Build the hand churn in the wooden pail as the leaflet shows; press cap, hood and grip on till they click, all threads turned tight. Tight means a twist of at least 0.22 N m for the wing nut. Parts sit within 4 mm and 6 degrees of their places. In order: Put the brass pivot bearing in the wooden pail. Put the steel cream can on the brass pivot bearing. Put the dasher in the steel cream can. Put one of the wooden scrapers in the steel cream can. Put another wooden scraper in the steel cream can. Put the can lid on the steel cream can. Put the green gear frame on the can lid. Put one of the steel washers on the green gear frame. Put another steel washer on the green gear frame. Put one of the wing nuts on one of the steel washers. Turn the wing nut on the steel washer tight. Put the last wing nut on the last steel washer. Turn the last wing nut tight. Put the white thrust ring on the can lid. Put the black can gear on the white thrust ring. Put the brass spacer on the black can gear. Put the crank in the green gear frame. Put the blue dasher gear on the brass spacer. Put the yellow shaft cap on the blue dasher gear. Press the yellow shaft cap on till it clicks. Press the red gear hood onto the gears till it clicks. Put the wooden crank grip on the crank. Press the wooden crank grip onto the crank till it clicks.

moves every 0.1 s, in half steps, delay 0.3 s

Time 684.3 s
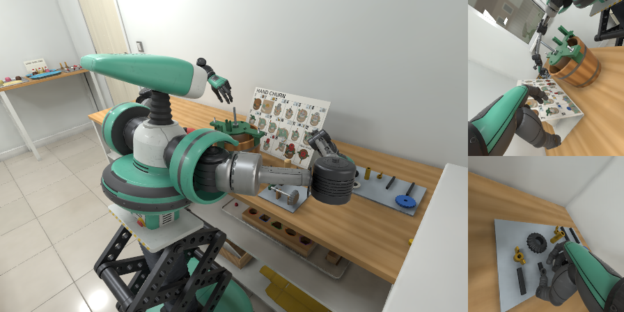C531 R590664459500600500600500506014t518527607i518567608m506544574r490540566l479539560e551598374 L478612573537593498449522583076t516499624i524407626m506408625r490460566l479461560e399588535

hold
Rt500503500i500497500
Rt500505500i500495500
Ri500495500
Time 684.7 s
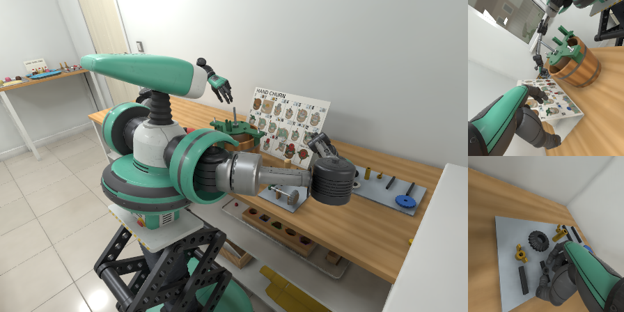C531 R590666459500600500600500506014t518527607i518567608m506544574r490540566l479539560e550598375 L478612573537593498449522583076t516499624i524407626m506408625r490460566l479461560e399588535

Ri501495500
Ri501495500
Rt500502500i500499500
Rt500502499
Rt500499499i500498499
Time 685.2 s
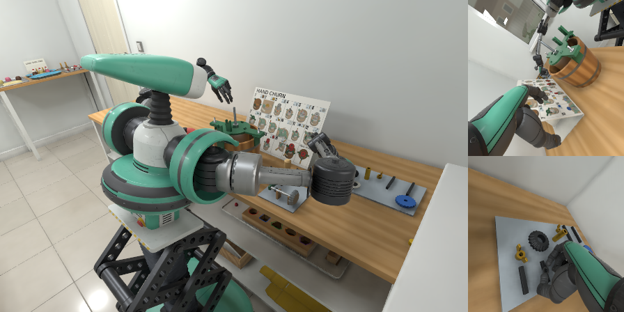C531 R590666459500600500600500506007t518531607i518563608m506544574r490540566l479539560e550598374 L478612573537593498449522583076t516499624i524407626m506408625r490460566l479461560e399588535

Rt500500499i501495498m500500498r500501498l500501498
Rt500500499i501496498m500500497r500500497
Ri501496498m500500497r500500497l500500497
Rm500500497r500500497l500500498
Rm500500497l500501498
Rl500501498
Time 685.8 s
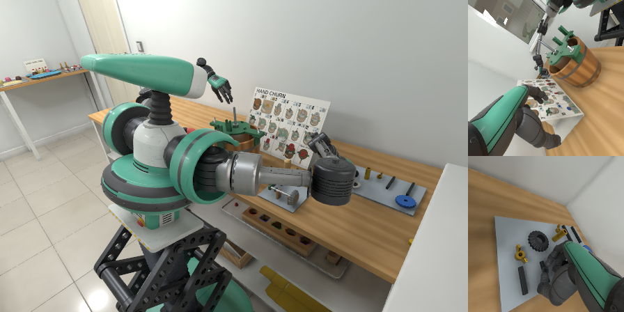C531 R590666459500600500600500506006t518532606i518561609m506544573r490540565l479539559e550598374 L478612573537593498449522583076t516499624i524407626m506408625r490460566l479461560e399588535

Rt499502499i500496498m500500498r499501498
Rm500500498
Ri501495498l500500499
R498494501r500501499
R498476501m500500499
R495450503l501500499
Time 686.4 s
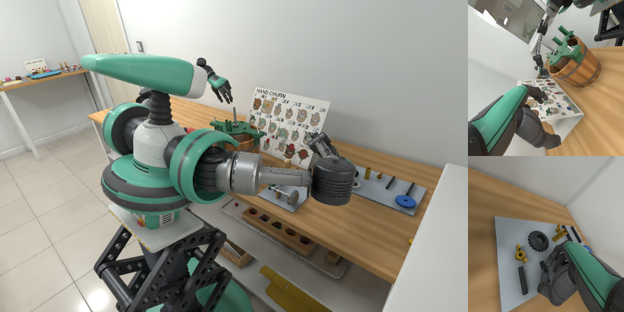C531 R590666459500600500600500505005t518532606i518561608m506544568r490541560l478540555e550598374 L478612573537593498449522583076t516499624i524407626m506408625r490460566l479461560e399588535

R479422508499490498500t500502500i500497499
R463408516499480498500t500499501i499501501m500500503r500499502l501500502
R468434513500482500500t500503501i500497501m500500508r500498507l500499506
R485472507t500504501i500496501
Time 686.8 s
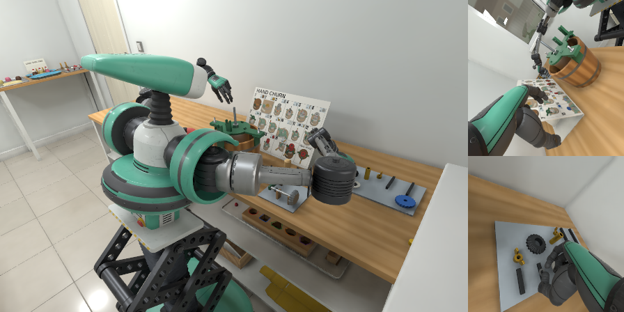C531 R590661459500600500600500506002t517534605i519557607m506544567r490542559l478540554e550597374 L478612573537593498449522583076t516499624i524407626m506408625r490460566l479461560e399588535

hold
Rt500503500i500496500
R503502498500502500500t500496500i499507500
R512508493500506500500t500490500i498513500
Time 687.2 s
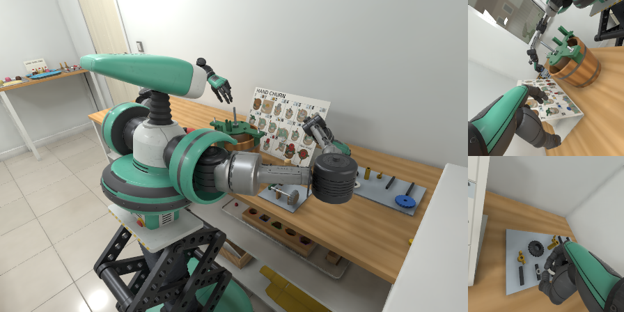C531 R585649462500600500599500516000t517537606i519554608m506543574r490540566l478539559e550594372 L477612573537593498449522583076t516499624i524407626m506408625r490460566l479461560e399588535

R523518488500512500500t500489501i498513499
R529528486500514500500
R525532487498514501500t500497500
R514530491i500501500
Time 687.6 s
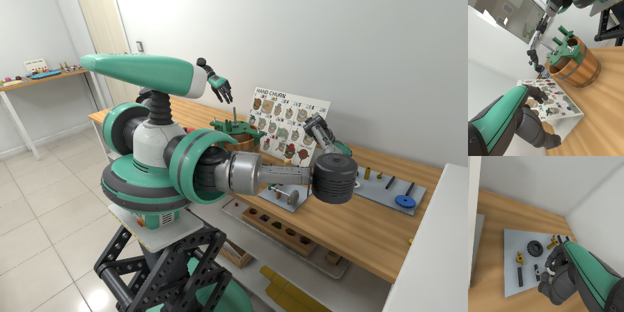C531 R586650461500600500599500513006t517532606i518562608m506544574r490540566l478539560e550594372 L477612573537593498449522583076t516499624i524407626m506408625r490460566l479461560e399588535

R503524498
R499514498
hold
hold
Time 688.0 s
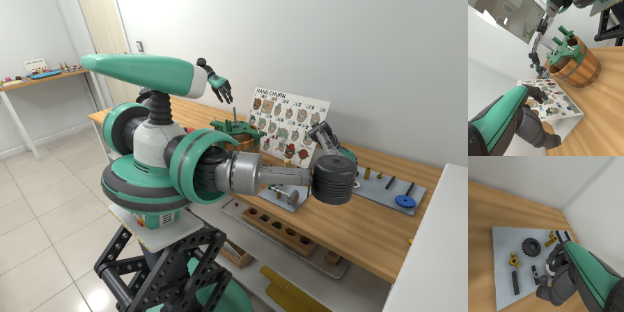C531 R590656459500600499600501505013t517527607i517567607m506544574r490540566l478539560e550596373 L478612573537593498449522583076t516499624i524407626m506408625r490460566l479461560e399588535

hold
R498516501
R498534501502502499500
R498540501
R500532500
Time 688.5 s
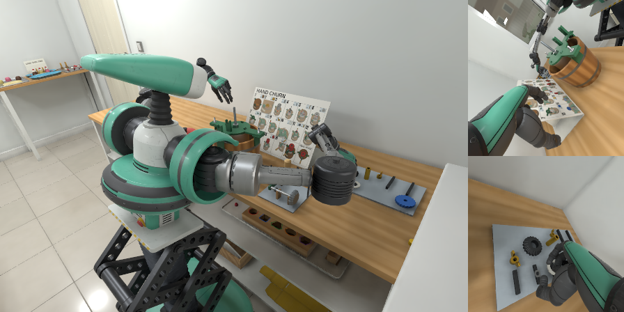C531 R590657459500600499600500505014t517527607i517567607m506544574r490540566l478539560e550597373 L478612573537593498449522583076t516499624i524407626m506408625r490460566l479461560e399588535

R498520501
R498512501
R500504500
R500502500
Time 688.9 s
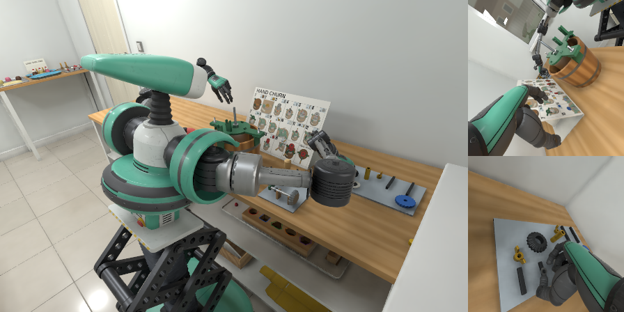C531 R590664459500600500600500504014t517527607i517567607m506544574r490540566l478539560e550599374 L478612573537593498449522583076t516499624i524407626m506408625r490460566l479461560e399588535

hold
Rt500503500i500498500
Rt500505500i500495501
Ri500495500
Ri501495500
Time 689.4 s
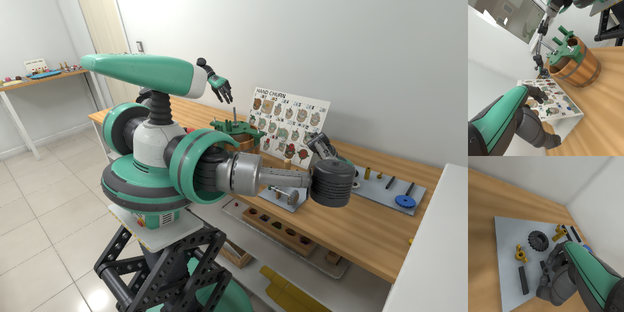C531 R590666459500600500600500505014t517527607i517567607m506544574r490540566l478539560e550600375 L478612573537593498449522583076t516499624i524407626m506408625r490460566l479461560e399588535

Rt500502500i501495500
Ri500499500
Rt500499499i500499499
Rt500500498i500497497m500500499r500501499l501500499
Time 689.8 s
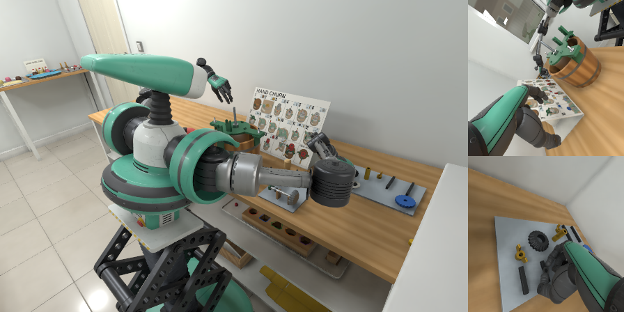C531 R590666459500600500600500505007t517532607i518562608m506544574r490540566l478539560e550600375 L478612573537593498449522583076t516499624i524407626m506408625r490460566l479461560e399588535

Ri501496498m500500497r500500497l501500497
Rt500501499i501495498r500500497
Rm500500497r500500497
Rm500500497r500500497l500500498
Rm500500497l500500498
R498494501m500500497r500501498l500501498
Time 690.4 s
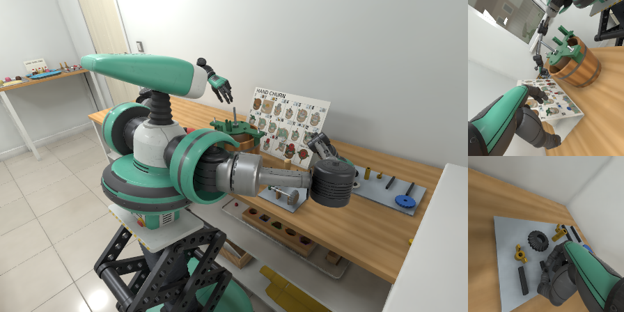C531 R590666459500600500600500504006t518532605i518561608m506544572r490540564l479539557e550600375 L478612573537593498449522583076t516499624i524407626m506408625r490460566l479461560e399588535

R498476501m500500497r500501498
R495450503500498500500l500501499
R479420508500488500500t500502500i500497499r500501499e500472488
R461408517500480500500t500499501i500501501m500500503r500500502l500499501e500468488
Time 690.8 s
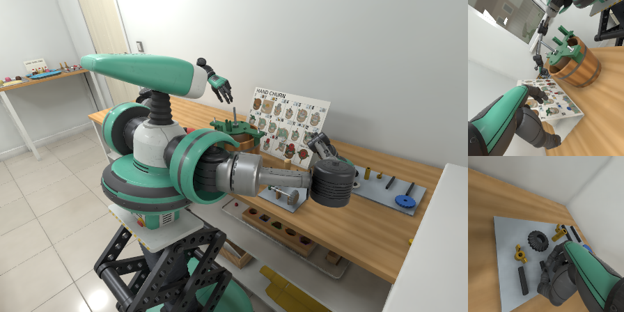C531 R590666459500600500600500504006t518532605i518561608m506544568r490540561l479540555e550600375 L478612573537593498449522583076t516499624i524407626m506408625r490460566l479461560e399588535

R469434515500482500500t500504501i500497501m500500508r500499506l500498506
R485474507t500504501i500497501r500499506
Ri500496501
Rt500503500i501496500
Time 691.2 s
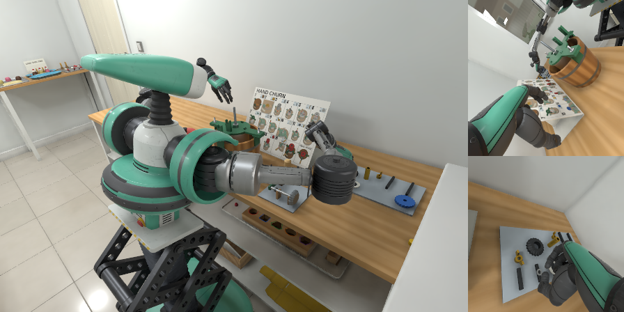C531 R586652461500600500599500512002t518533605i519557607m506544567r490541560l478540554e550595373 L478612573537593498449522583076t516499624i524407626m506408625r490460566l479461560e399588535

R503502498500502500500t500496500i499507500
R514508491500506500500t499490501i498513499
R525518487500510500500t500489502i498513500
R528526485500514500500t500493501
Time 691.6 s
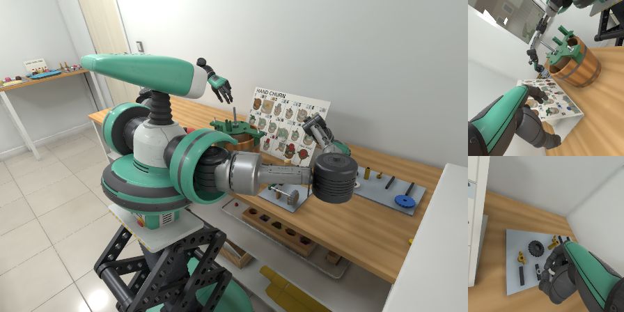C531 R585649462500600500599500515000t518537606i519553608m507544574r490540566l478539560e550594372 L478612573537593498449522583076t516499624i524407626m506408625r490460566l479461560e399588535

R525532487500514500500t500498499
R514530491
R505526497t500500499
hold
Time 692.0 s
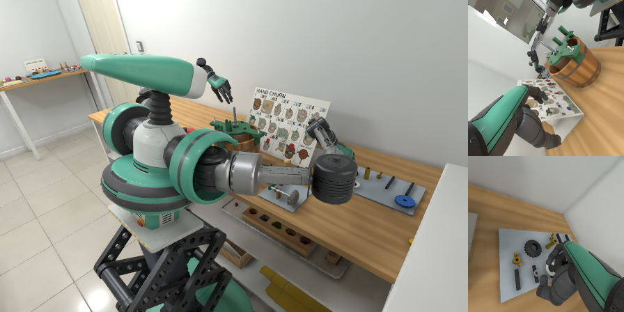C531 R588651460500600500599500510012t517528608i517566608m506544574r490540566l478539560e550595373 L478612573537593498449522583076t516499624i524407626m506408625r490460566l479461560e399588535

hold
hold
R499516498500502500500
R498534501
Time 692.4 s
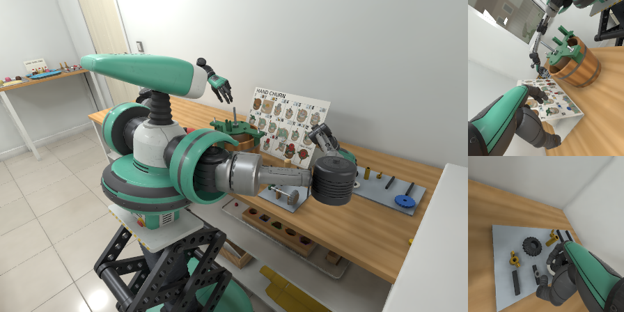C531 R590657459500600500600500505014t517527606i517567608m506544574r490540566l478539560e550597373 L478612573537593498449522583076t516499624i524407626m506408625r490460566l479461560e399588535

R498540501
R498532501
R497522499
R497514499
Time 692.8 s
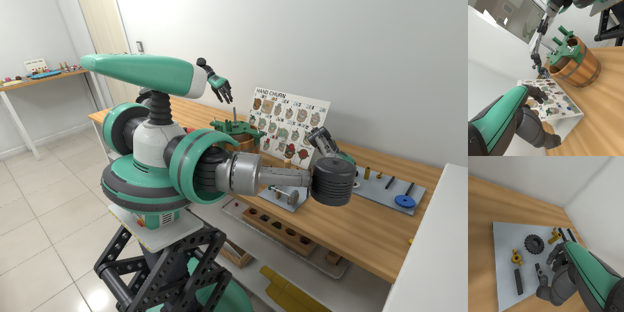C531 R590662459500600500600500505014t517527606i517567608m506544574r490540566l478539560e550598374 L478612573537593498449522583076t516499624i524407626m506408625r490460566l479461560e399588535

R500504500
hold
hold
Rt500505500i501495500
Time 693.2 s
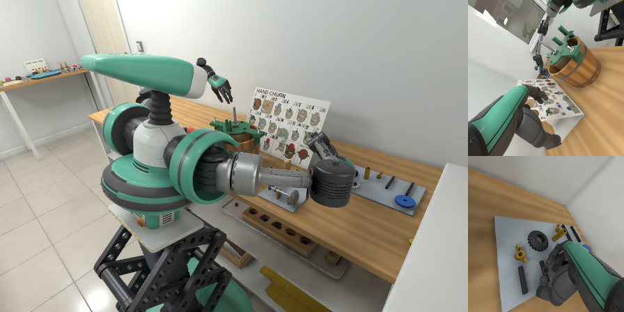C531 R590666459500600500600500505014t517527606i517567608m506544574r490540566l478539560e550600374 L478612573537593498449522583076t516499624i524407626m506408625r490460566l479461560e399588535

hold
Ri500495500
Rt500502500i500495500
Ri500495500
Rt500497500i500499499
